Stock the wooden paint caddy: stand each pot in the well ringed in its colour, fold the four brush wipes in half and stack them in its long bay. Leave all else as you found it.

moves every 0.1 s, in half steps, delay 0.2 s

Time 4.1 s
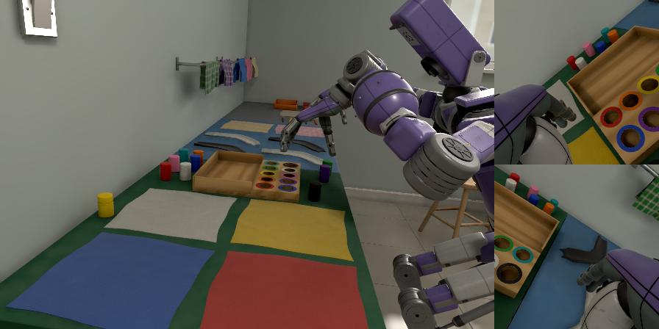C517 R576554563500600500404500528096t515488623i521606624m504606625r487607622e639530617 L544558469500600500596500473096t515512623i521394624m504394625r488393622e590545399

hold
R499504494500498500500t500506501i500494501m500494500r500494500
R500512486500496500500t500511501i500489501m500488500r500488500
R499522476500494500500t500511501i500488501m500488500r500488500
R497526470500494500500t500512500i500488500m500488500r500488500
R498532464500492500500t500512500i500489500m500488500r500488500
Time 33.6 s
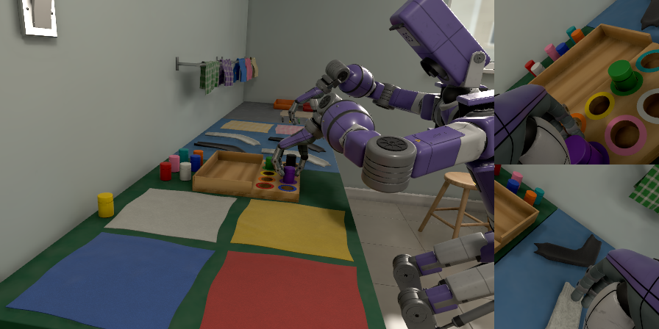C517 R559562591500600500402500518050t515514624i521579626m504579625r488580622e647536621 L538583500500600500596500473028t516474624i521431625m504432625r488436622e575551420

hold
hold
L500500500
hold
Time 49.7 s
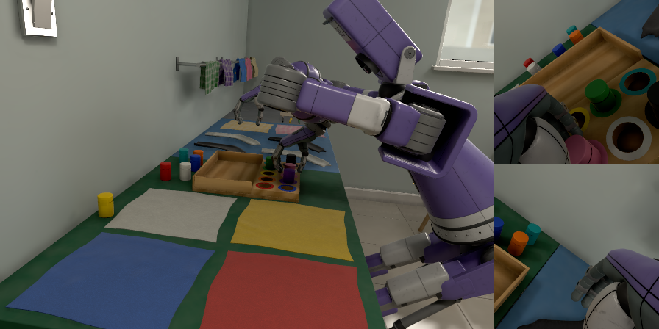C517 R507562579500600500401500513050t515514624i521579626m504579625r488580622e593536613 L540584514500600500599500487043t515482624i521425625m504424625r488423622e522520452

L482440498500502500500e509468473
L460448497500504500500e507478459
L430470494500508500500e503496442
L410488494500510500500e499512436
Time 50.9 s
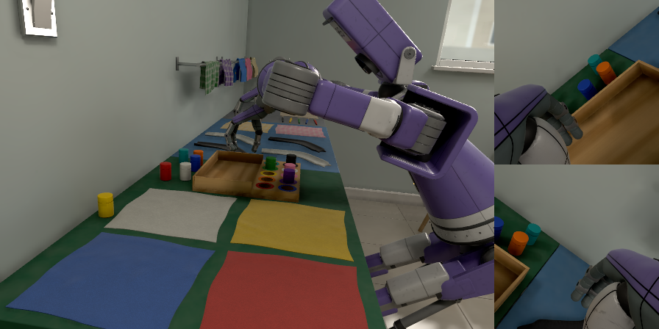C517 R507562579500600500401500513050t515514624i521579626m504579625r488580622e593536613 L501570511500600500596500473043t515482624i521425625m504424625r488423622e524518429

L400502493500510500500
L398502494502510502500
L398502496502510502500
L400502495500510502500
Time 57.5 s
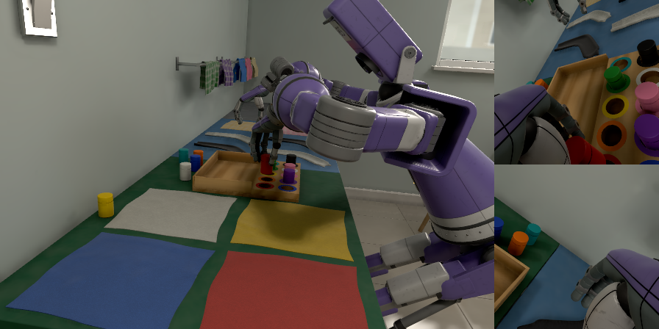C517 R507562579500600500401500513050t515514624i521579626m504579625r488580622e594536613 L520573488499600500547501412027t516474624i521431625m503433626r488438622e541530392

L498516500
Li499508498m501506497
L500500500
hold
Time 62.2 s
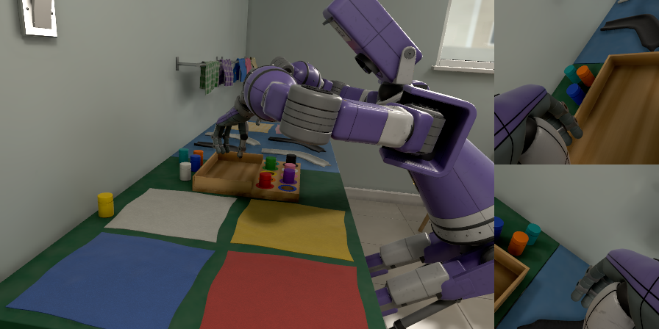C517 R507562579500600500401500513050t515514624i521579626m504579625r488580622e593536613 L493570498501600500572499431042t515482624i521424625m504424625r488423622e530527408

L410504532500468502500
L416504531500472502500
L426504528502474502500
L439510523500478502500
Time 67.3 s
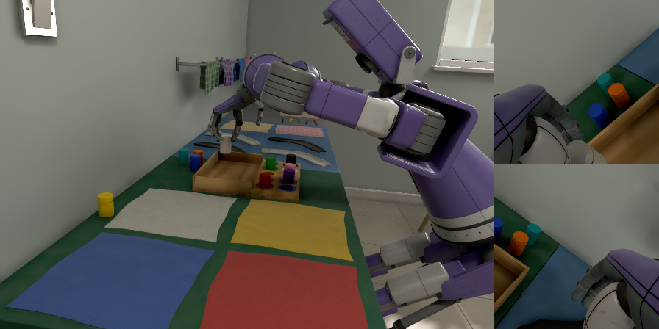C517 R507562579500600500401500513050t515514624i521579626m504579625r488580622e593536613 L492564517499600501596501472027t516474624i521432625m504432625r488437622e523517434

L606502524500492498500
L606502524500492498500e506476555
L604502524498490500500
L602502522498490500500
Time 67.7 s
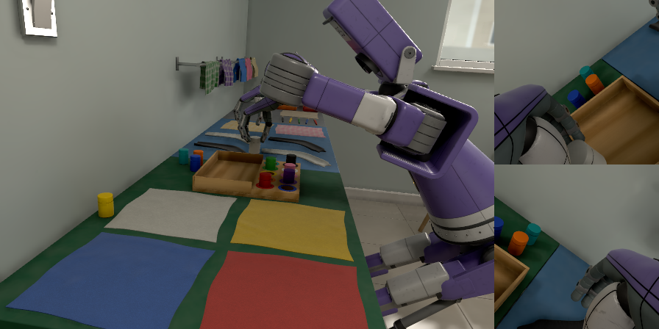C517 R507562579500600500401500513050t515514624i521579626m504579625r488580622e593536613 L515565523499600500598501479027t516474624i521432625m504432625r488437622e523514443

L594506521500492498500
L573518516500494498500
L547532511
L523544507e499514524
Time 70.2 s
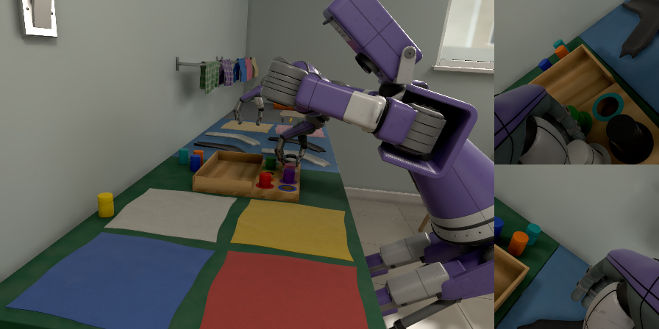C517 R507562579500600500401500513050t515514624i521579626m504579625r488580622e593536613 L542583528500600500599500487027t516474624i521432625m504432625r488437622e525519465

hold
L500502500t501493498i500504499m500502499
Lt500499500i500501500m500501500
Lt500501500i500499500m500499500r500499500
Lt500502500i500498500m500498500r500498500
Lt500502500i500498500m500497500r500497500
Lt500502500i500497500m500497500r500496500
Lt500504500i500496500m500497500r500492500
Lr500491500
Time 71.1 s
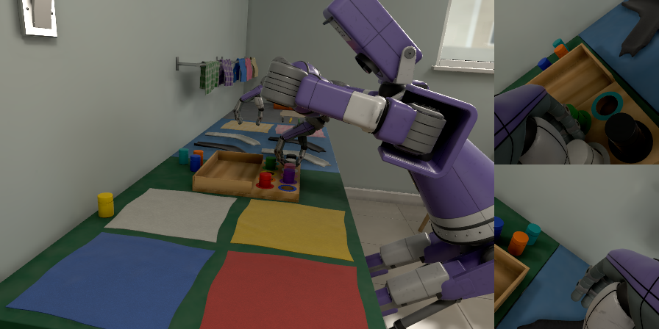C517 R507562579500600500401500513050t515514624i521579626m504579625r488580622e593536613 L542583528500600500599500487032t516477624i522430625m504430625r488436622e525519465

Li499498500m500498500
Lm500499500
hold
hold
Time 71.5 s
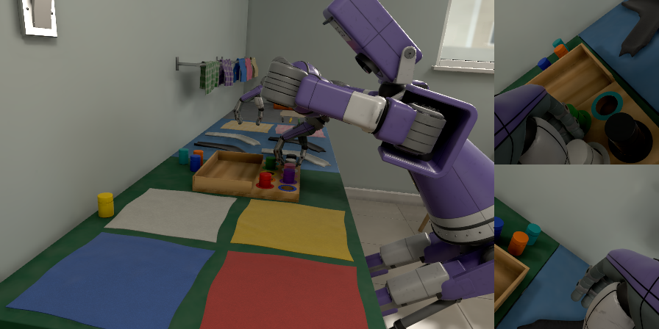C517 R507562579500600500401500513050t515514624i521579626m504579625r488580622e593536613 L542583528500600500599500487039t515480624i522426625m504427625r488426622e525519465

R496500496t500503500i500497500m500497500r500497500 L500484500
R493502491500498500500t500504500i500498500m500499500 L500468500
R487502486500496500500t500509499i500495499m500498499r500497500 L500448500e509466493
R486502484500496500500t500501500i500499500m500499500 L498436496e510458485
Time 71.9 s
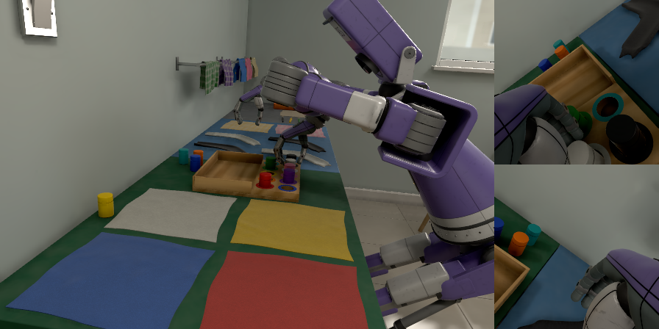C517 R507562578500600500401500513047t515515624i521577626m504578625r488578622e593536613 L542581529500600500599500487039t515480624i521426625m504426625r488425622e525519465

R480502478500496500500t500505500i500496500m500497500 L488432481
R477504473500494500500t500497501i500501501m500499501 L476438461
R472506467500492500500i500501500 L463460435
R468506464500492500500t500497500 L451478416
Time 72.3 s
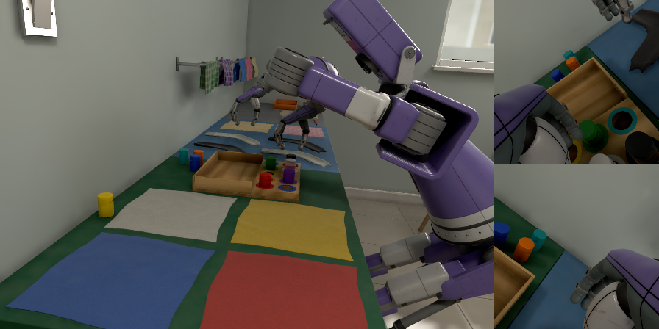C517 R504563575500600500401500511041t515520624i521575625m504576625r488577622e589536611 L541570527500600500599500487039t515480624i521426625m504426625r488425622e526511461

R463506457500490500500t500499500 L445488403e497510371
R461506457500490500500 L443490401e507512366
R461506457500490500500 L447490403e521512374
R461506455500490500500 L445490401500502500500
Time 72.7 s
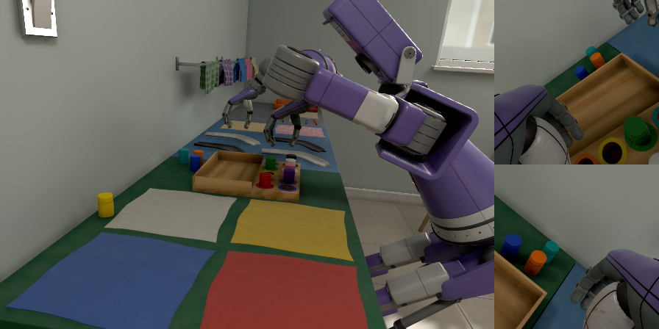C517 R496564567500600500400500503043t515518624i521576625m504576626r488577622e582537607 L531564509500600500599500487039t515480624i521426625m504426625r488425622e525511440

R459506453500490502500 L445490401
R461504455500490502500 L445490403
R461506457500490500500 L445490405
R461506457500490500500e462494465 L445490405e561526404
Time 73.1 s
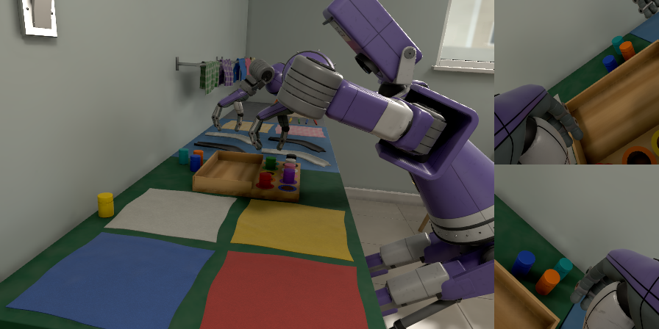C517 R488565557500600500400500496043t515518624i521576625m504576626r488577622e573538601 L519562489500600501599500486039t515480624i521426625m504426625r488425622e531515413

R461506455500490500500 L443492403e564528417
R461506455500490502500 L441492405e563526429
R461508455500490500500 L438496408
R461506457500490500500 L434494410
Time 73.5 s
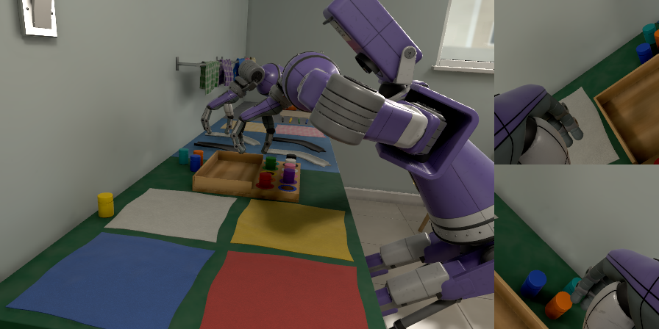C517 R480566549500600500401500489043t515518624i521576625m504576626r488577622e565537594 L508560469500600500599500486039t515480624i521426625m504426625r488425622e543522393

R464508460500490500500 L434496408
R466506462500492502500 L436496408
R470508466500492502500 L434496408
R473512471500492502500 L434496410
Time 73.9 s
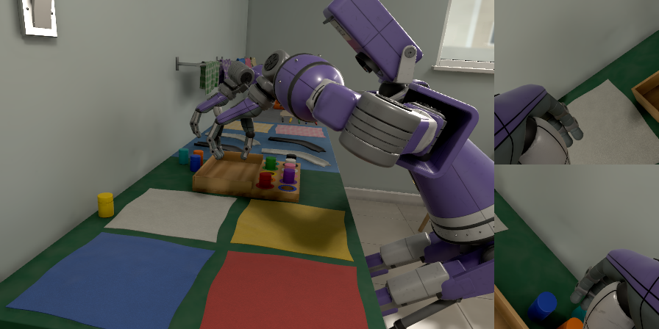C517 R472568540501600500402501482043t515518624i521576625m504576626r488577622e558537586 L495559450500600500599500486039t515480624i521426625m504426625r488425622e553527382

R478518479 L434496410
R482522484500498500500 L436496410
R487524490 L439498416
R491524493 L446498425
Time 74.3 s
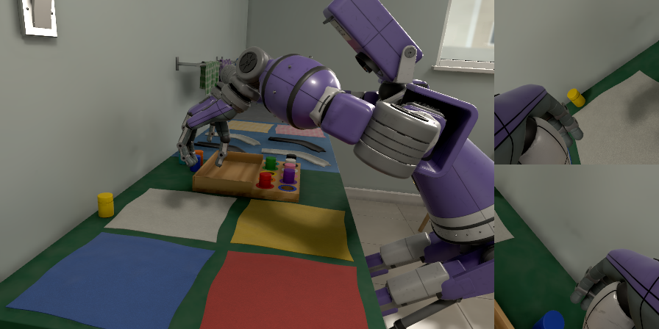C517 R467571534500600500402500478043t515518624i521576625m504576626r488577622e553538579 L481558431500600501599500486039t515480624i521426625m504426625r488425622e558530379

R492524497e500508498 L453496436e496494504
R492522497 L458496443e493492505
R494516497 L465496452e493494505
R496512498 L474500463
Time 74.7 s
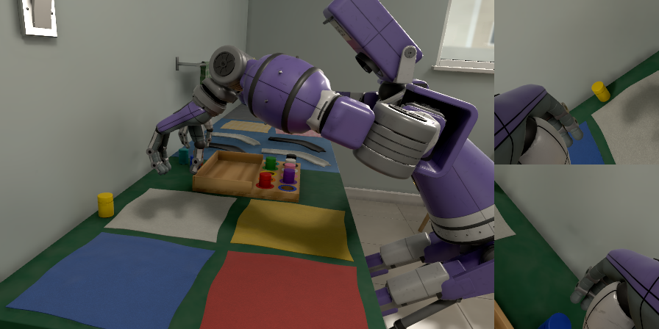C517 R465576533500600500403500478043t515518624i521576625m504576626r488577622e552540577 L470558416500600501599500486039t515480624i521426625m504426625r488425622e558530379

L485500476
hold
hold
hold
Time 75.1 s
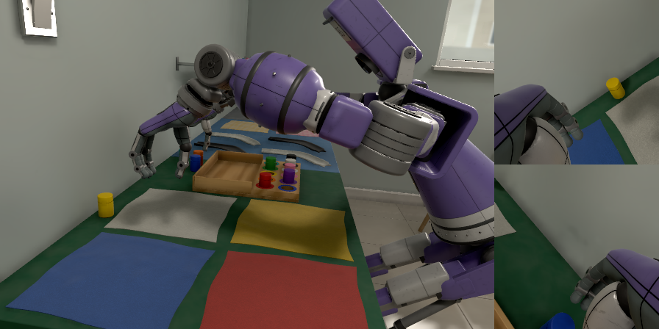C517 R464578533500600500402500478043t515518624i521576625m504576626r488577622e552541576 L466557410500600500599500486039t515480624i521426625m504426625r488425622e557529380

hold
R498508500
R498516500
R500524498
R500524500
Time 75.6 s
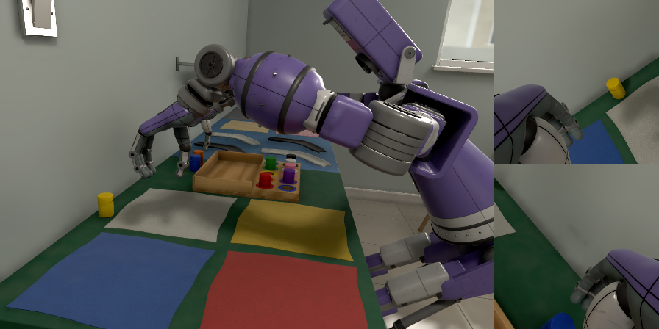C517 R464578533500600500402500478043t515518624i521576625m504576626r488577622e552541576 L466557410500600500599500486039t515480624i521426625m504426625r488425622e557529380

R500524500
R500520500
R500518500
R500514500
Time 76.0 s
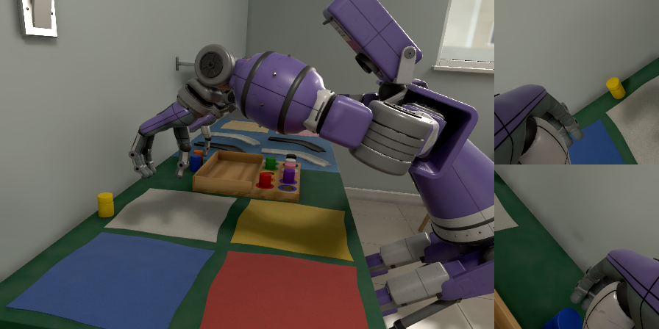C517 R464583533500600500402500478043t515518624i521576625m504576626r488577622e552544576 L466557410500600500599500486039t515480624i521426625m504426625r488425622e557530380

hold
hold
hold
R500500500t500506500i500494500m500494499r500494500
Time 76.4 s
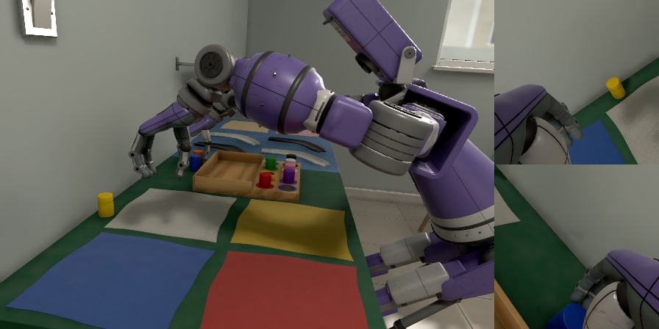C517 R464586533500600500402500478043t515518624i521576625m504576626r488577622e552545576 L466557410500600500599500486039t515480624i521426625m504426625r488425622e557530380

Rt500510500i500490500r500489500
Rt500505500i500495500m500494500r500494500
Rt500504500i500495500m500495500r500495500
Rt500499500i500499500m500495500
Rt501506499i500496499m500500499r500496500
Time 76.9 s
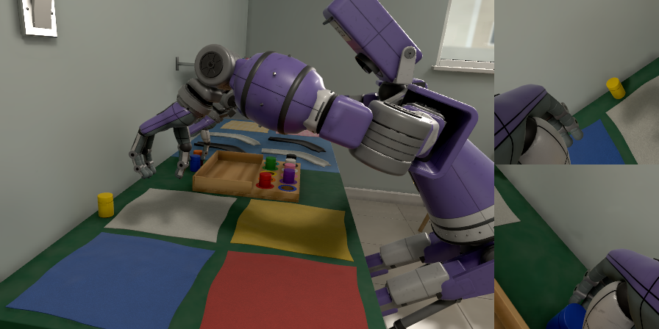C517 R464586533500600500402500478031t515524625i521569626m504570625r488568622e552545576 L466557410500600500599500486039t515480624i521426625m504426625r488425622e557529380

Rt501512497i500494498m500500499
Rt501516496i500492498m500499499
hold
Ri499490498m500496499r500499500
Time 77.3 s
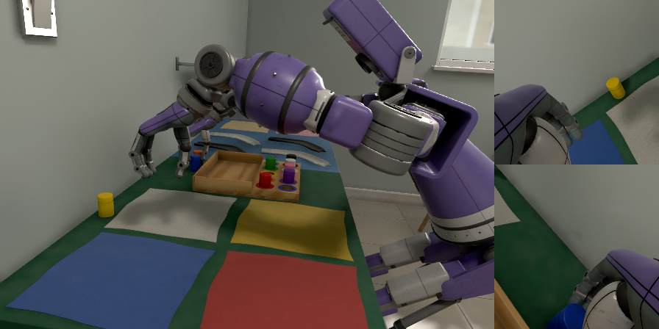C517 R464586533500600500402500478029t515525624i521568625m504568625r488564622e552545576 L466557410500600500599500486039t515480624i521426625m504426625r488425622e557530380

hold
hold
R500482500t502513497
R500462500
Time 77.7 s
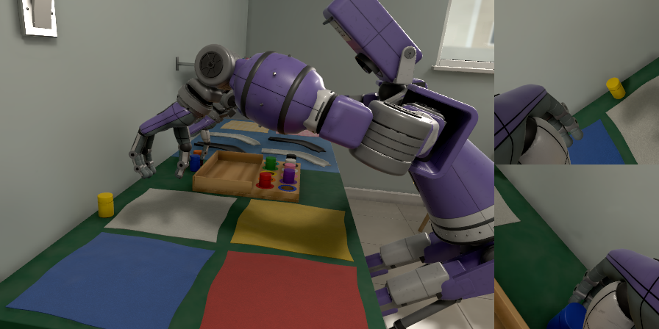C517 R464586533500600500402500478027t515526624i521569626m504568625r488563622e552545576 L466557410500600500599500486039t515480624i521426625m504426625r488425622e557529380

R500440500
R502432498
R507420495
R517424488500502500500e504456504
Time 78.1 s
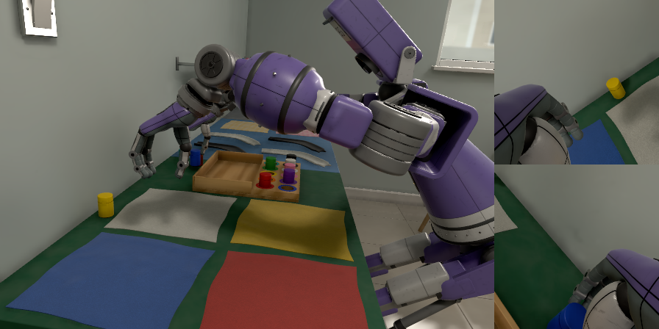C517 R464580533500600500402500478027t515526624i521569626m504568625r488563622e552543576 L466557410500600500599500486039t515480624i521426625m504426625r488425622e557530380

R539448474500506500500
R563474459500510500500
R578496451500510498500
R583500447500510500500
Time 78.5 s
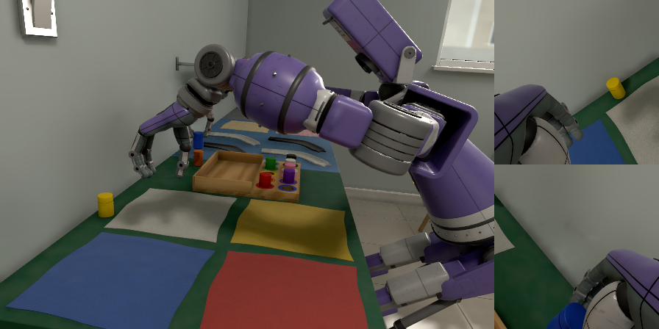C517 R468565530500600500402500480027t515526624i521569626m504568625r488563622e552535577 L466557410500600500599500486039t515480624i521426625m504426625r488425622e557529380

R585502443500510500500
R585502443500512498500e502492502
R585502443500512498500e497488494
R583502443500510498500e493492489
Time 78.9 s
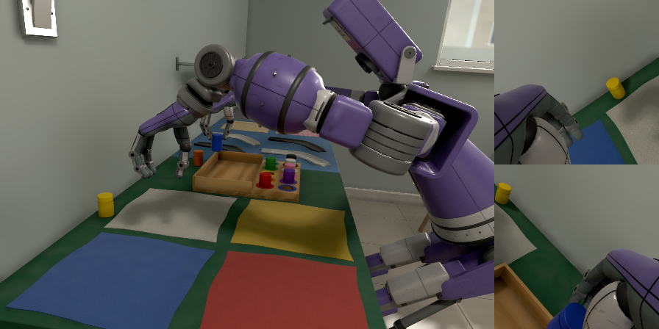C517 R485564519499600500401499487027t515526624i521569626m504568625r488563622e554535581 L466557410500600500599500486039t515480624i521426625m504426625r488425622e557529380

R583502443500510498500e488492481
R583502445500510498500e485490472
R585500443500510498500e482486464
R585500443500510498500e481482460
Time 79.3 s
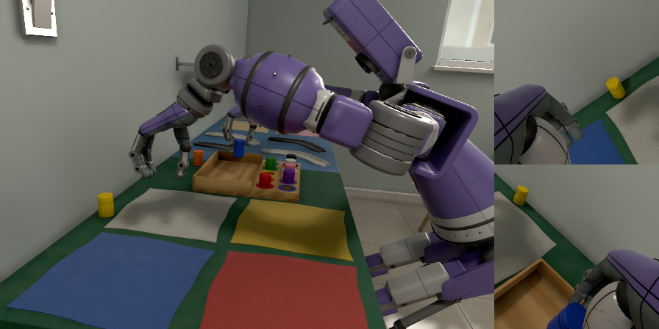C517 R502565508500600500400500495027t515526624i521569626m504568625r488563622e553533579 L466557410500600500599500486039t515480624i521426625m504426625r488425622e557530380

R585500443500512500500e481462454
R583500443500510500500e488430448
R579504447500510498500e494418445 Le500498502
R566508455500510498500e498426447
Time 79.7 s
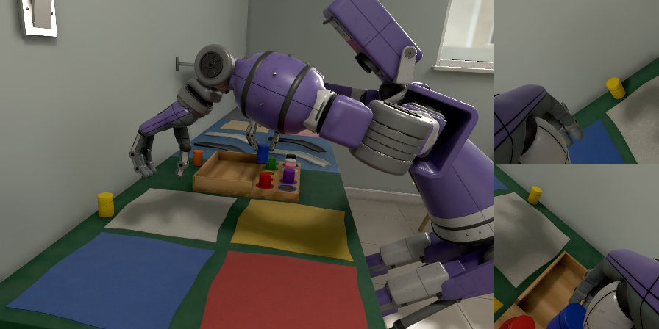C517 R519565496499600500400499503027t515526624i521569626m504568625r488563622e549529571 L466557410500600500599500486039t515480624i521426625m504426625r488425622e557529380

R548522467e499452458
R531534479500504500500e496482467
R515544492e492510483
R504544496498500498500
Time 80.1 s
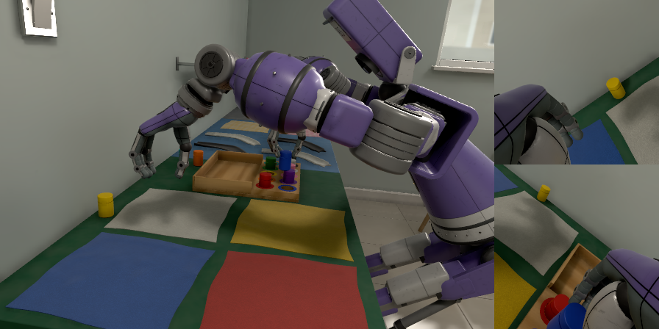C517 R533567487499600500400499509027t515526624i521569626m504568625r488563622e549514560 L466557410500600500599500486039t515480624i521426625m504426625r488425622e557529380

R500538498
R500532500
R500516500
hold
